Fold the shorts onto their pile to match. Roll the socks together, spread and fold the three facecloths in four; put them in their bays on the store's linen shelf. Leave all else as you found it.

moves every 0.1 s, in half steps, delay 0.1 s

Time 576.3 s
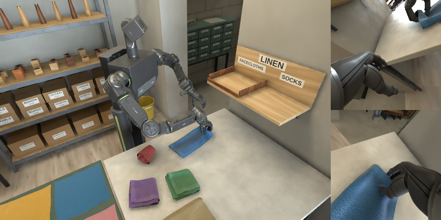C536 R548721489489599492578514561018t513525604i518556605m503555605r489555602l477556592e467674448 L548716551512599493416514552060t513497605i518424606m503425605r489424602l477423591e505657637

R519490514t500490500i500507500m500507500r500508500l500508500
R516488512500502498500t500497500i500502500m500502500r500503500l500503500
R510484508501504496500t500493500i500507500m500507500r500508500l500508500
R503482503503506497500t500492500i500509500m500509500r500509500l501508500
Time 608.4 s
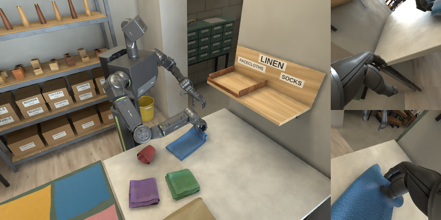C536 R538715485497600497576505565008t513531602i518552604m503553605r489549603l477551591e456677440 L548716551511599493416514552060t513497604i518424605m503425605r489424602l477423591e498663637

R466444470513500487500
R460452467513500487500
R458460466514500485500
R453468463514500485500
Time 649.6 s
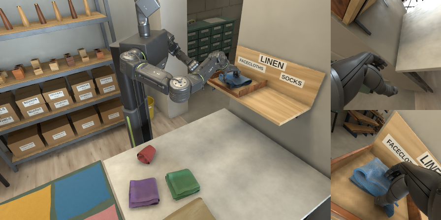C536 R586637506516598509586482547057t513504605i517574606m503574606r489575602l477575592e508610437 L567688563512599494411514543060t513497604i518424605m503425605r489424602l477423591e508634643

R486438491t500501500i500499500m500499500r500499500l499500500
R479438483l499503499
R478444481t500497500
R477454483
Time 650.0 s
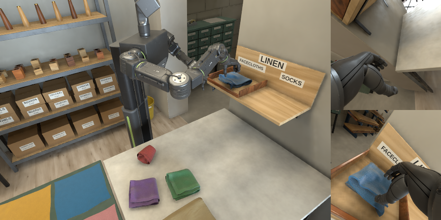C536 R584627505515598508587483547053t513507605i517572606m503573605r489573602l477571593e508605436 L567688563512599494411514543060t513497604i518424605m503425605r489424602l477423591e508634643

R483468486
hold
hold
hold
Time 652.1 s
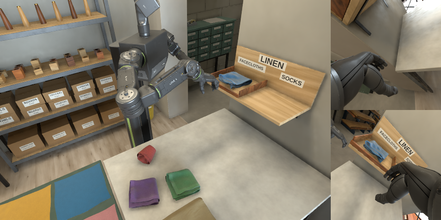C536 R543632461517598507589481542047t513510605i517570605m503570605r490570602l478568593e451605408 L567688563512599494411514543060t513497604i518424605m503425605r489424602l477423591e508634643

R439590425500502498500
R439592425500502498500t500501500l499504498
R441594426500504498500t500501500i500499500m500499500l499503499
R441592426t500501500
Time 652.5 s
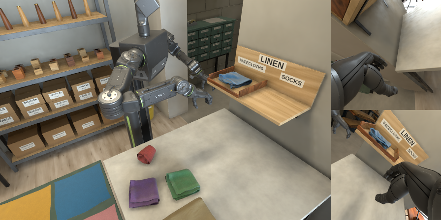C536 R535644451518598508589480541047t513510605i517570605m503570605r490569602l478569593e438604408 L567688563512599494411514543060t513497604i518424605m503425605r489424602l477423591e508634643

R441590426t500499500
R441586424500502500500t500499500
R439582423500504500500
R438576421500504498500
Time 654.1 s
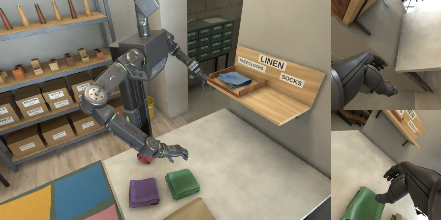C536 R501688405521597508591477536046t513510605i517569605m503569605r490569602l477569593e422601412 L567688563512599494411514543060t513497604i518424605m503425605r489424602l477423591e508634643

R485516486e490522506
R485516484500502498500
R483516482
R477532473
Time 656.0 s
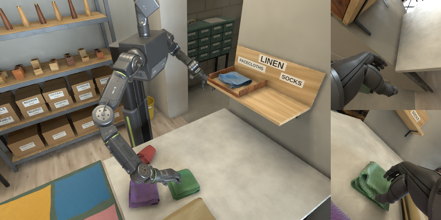C536 R492711391523597508591476534046t513509605i517569605m503569605r490569602l477569593e422629420 L567688563512599494411514543060t513497604i518424605m503425605r489424602l477423591e508634643

hold
hold
R499504504
R499510504
R498518502502500500500e508524512
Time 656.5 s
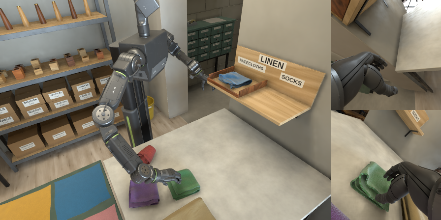C536 R492711392523597508591476534046t513509605i517569605m503569605r490569602l477569593e423629420 L567688563512599494411514543060t513497604i518424605m503425605r489424602l477423591e508634643

R498524502e511532515
R498528502
R498530502
R500530502
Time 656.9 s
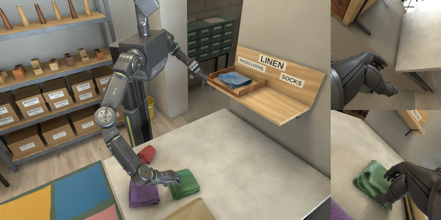C536 R492714392523597509591476534046t513509605i517569605m503569605r490569602l477569593e424633422 L567688563512599494411514543060t513497604i518424605m503425605r489424602l477423591e508634643

R500528502
R498524502
R499518504
hold
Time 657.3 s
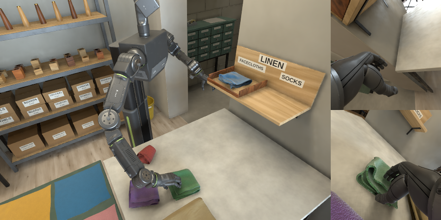C536 R492720392523597509591476534046t513509605i517569605m503569605r490569602l477569593e427638424 L567688563512599494411514543060t513497604i518424605m503425605r489424602l477423591e508634643

R500506502
hold
hold
R498498502
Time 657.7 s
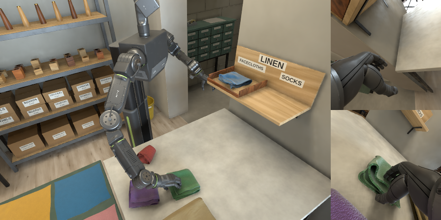C536 R492721392523597509591476534046t513509605i517569605m503569605r490569602l477569593e428639424 L567688563512599494411514543060t513497604i518424605m503425605r489424602l477423591e508634643

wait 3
R500500502
hold
R500502502
R500502502
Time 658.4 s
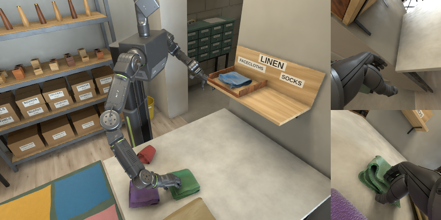C536 R492721392523597509591476534046t513509605i517569605m503569605r490569602l477569593e428639424 L567688563512599494411514543060t513497604i518424605m503425605r489424602l477423591e508634643

R500504502
R500504502
R500504502
R500504502
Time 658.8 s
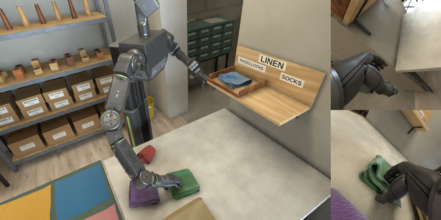C536 R492722392523597509591476534046t513509605i517569605m503569605r490569602l477569593e429639424 L567688563512599494411514543060t513497604i518424605m503425605r489424602l477423591e508634643

hold
hold
hold
R502502502500500498500t500502500i500499500r500495500l499502498
R502504502503500495500t500508500i500496500m500498500r500494500l499496498
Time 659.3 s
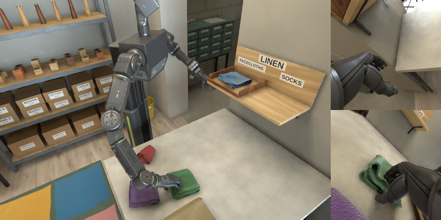C536 R492722392523597509591476534046t513509605i517569605m503568605r490569602l477569593e429639425 L567688563512599494411514543060t513497604i518424605m503425605r489424602l477423591e508634643

R502504502504500493500t501513499i500494500m500497500
R502504502504500491500t501517497i500491499m500495499r500496500l500496499
R502502502504500491500i500492499m500494500r500495500l500496500
R502500502504500491500t501512497i500490498m500493499r500494500l500495500
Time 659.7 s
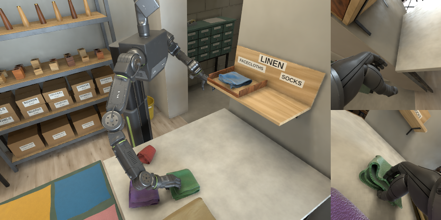C536 R493722392526596510590472533031t513521604i517564605m503566605r490564602l477564591e430641425 L567688563512599494411514543060t513497604i518424605m503425605r489424602l477423591e508634643

R502502502504500491500m500493499r500495500l500495500
R502504502503500488500t500507499i500492499m500494499r500495500l500495500
R502504502503500488500m500495499r500496500
R502502502502502490500t500505499i500494499m500495500r500496500l500496500
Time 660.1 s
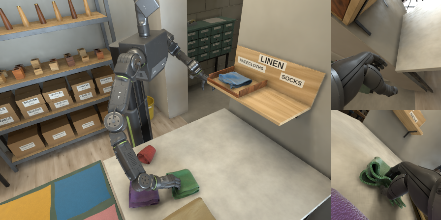C536 R493722393532594512588466533013t514531601i517556604m503558604r490557602l477558592e433644427 L567688563512599494411514543060t513497604i518424605m503425605r489424602l477423591e508634643

R502502502504502491500t500505499i500494499r500496500
R502502502504500491500t500506499i500494499m500496500r500496500l500497500
R502504502504500491500t500506498i500493499m500495499r500496500l500497500
R503504503504500491500t500507498
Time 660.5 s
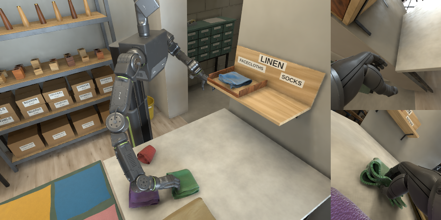C536 R494722393536592514586461532010t514532602i517554605m503556605r489554603l476555592e434645427 L567688563512599494411514543060t513497604i518424605m503425605r489424602l477423591e508634643

R503504503504500493500i500493498m500495499r500496499l500498500
Rt500507498i500493498
R503502503t500508498l500498500
R502502502500500498500i500492498m500496499r500497500
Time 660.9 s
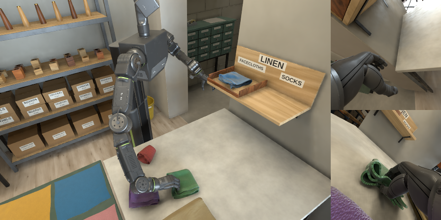C536 R495722393541590516584456531008t514533602i518553605m503554605r489551602l476552592e437646428 L567688563512599494411514543060t513497604i518424605m503425605r489424602l477423591e508634643

R502502502
R502504502t500508497m500495499l501499500
Rt500509497i499492498r500497499
Rl500499500
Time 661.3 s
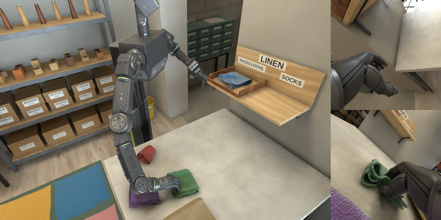C536 R495722393542590516584456531007t514533602i518553605m503553605r489550603l477550592e437646428 L567687563512599494411514543060t513497604i518424605m503425605r489424602l477423591e508634643

R500502500i499491497m501495498l500499500
Rr501497500l500499500
hold
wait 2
Rr500498499
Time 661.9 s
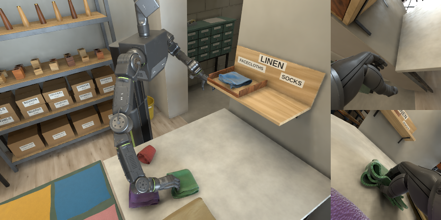C536 R495722393542590516584456531007t514533602i517552605m504553605r490549603l477549592e438646428 L567688563512599494411514543060t513497604i518424605m503425605r489424602l477423591e508634643

hold
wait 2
R502492502
R503478503
R505462503500500502500t500510496e447484499
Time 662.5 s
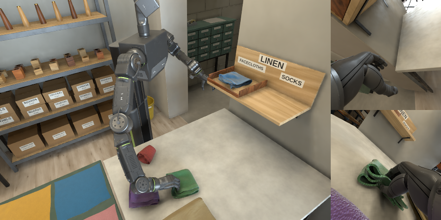C536 R495722393541590516584456531007t514533603i517552605m504552605r489549603l477549592e436646428 L567688563512599494411514543060t513497604i518424605m503425605r489424602l477423591e508634643

R507448504e442476495
R511440505498500502500
R517436508498500502500
R522438511
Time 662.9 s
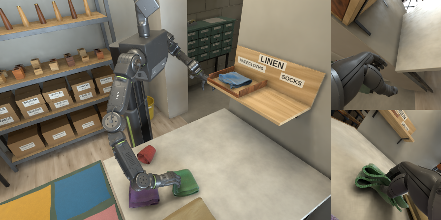C536 R496714393540590515585457531006t514533602i517552605m504552605r490548602l477549592e426641427 L567687563512599494411514543060t513497604i518424605m503425605r489424602l477423591e508634643

R528440512500500502500
R532442513500500502500
R533442516499500504500
R533444517
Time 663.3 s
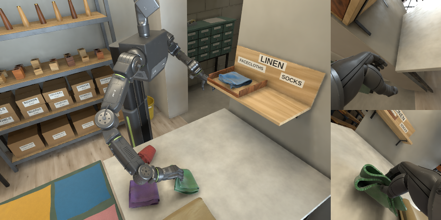C536 R501705395539591514585459532006t514533602i517552605m504552605r490548602l477549592e422636424 L567687563512599494411514543060t513497604i518424605m503425605r489424602l477423591e508634643

R531444517500498502500
R531444519500498502500
R528446521e494460480
R529446525500498502500
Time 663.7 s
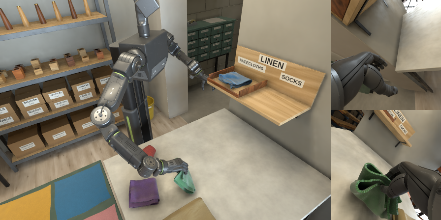C536 R506696398537592514586461532006t514533603i517552605m504552605r490548602l477549592e420630422 L567687563512599494411514543060t513497604i518424605m503425605r489424602l477423591e508634643

R529446527500496502500
R528448531500496502500
R528450533500496502500
R522458529r500499500l500499500
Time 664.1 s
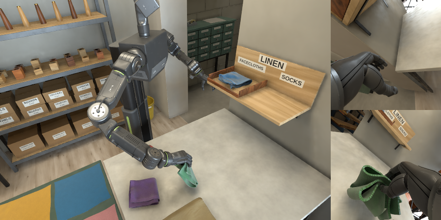C536 R511688402535593514586462534006t514533603i517552605m504552605r490548602l477549592e419623419 L567688563512599494411514543060t513497604i518424605m503425605r489424602l477423591e508634643

R518466522
R509480514500498500500m500496499
hold
hold
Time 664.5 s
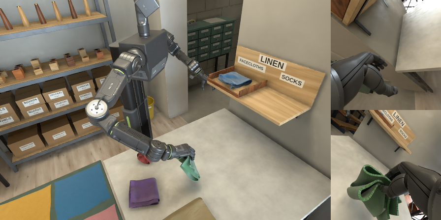C536 R514683405534593514586463535006t514533603i517552605m504552605r490547602l477548592e419620417 L567688563512599494411514543060t513497604i518424605m503425605r489424602l477423591e508634643

hold
hold
Rm500496498
Rr500499500
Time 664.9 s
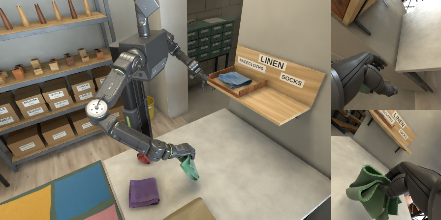C536 R514683405534593515586463535006t514533603i517552605m504551605r489547602l477548592e419620417 L567688563512599494411514543060t513497604i518424605m503425605r489424602l477423591e508634643

hold
hold
hold
hold
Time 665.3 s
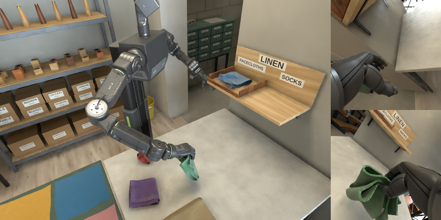C536 R514683405534593515586463535006t514533603i517552605m503551605r489547603l477548592e419620417 L567688563512599494411514543060t513497604i518424605m503425605r489424602l477423591e508634643

hold
hold
hold
hold
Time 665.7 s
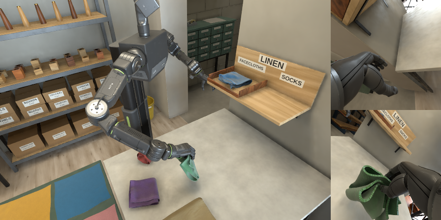C536 R514683405534593515586463535006t514533603i517552605m503551605r489547603l477548592e419620417 L567688563512599494411514543060t513497604i518424605m503425605r489424602l477423591e508634643

hold
hold
hold
hold
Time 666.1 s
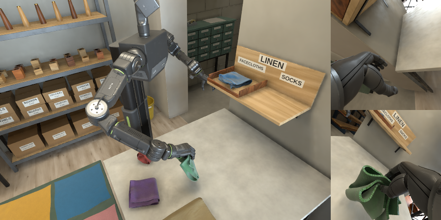C536 R514683405534593515586463535006t514533603i517552605m503551605r489547603l477548592e419620417 L567688563512599494411514543060t513497604i518424605m503425605r489424602l477423591e508634643

hold
hold
hold
hold
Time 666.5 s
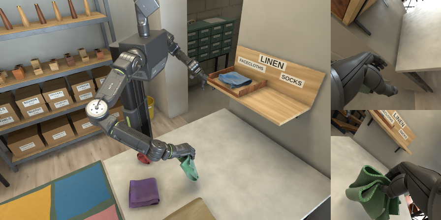C536 R514683405534593515586463535006t514533603i517552605m503551605r489547603l477548592e419620417 L567688563512599494411514543060t513497604i518424605m503425605r489424602l477423591e508634643

hold
hold
hold
hold
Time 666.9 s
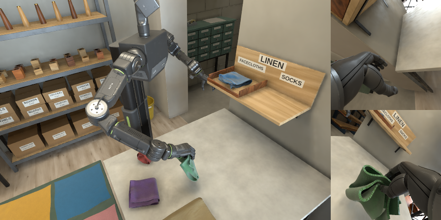C536 R514683405534593515586463535006t514533603i517552605m503551605r489547603l477548592e419620417 L567688563512599494411514543060t513497604i518424605m503425605r489424602l477423591e508634643

hold
hold
hold
R499494504
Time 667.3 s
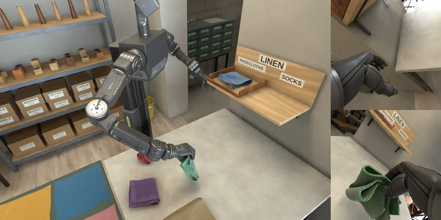C536 R514683405534593515586463535006t514533603i517552605m503551605r489547603l477548592e419620417 L567688563512599494411514543060t513497604i518424605m503425605r489424602l477423591e508634643

R506480511
R513464523
R521442535498498500500
R529426547
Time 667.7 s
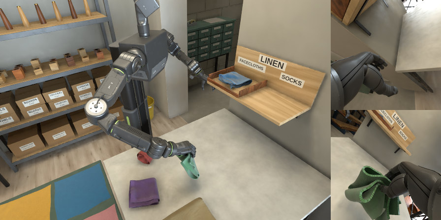C536 R516679408534593515586463535006t514533603i517552605m503551605r489547603l477548592e419617416 L567688563512599494411514543060t513497604i518424605m503425605r489424602l477423591e508634643

R531416554498496500500e507430479
R535414557e511428480
R534414559500496498500
R534414559
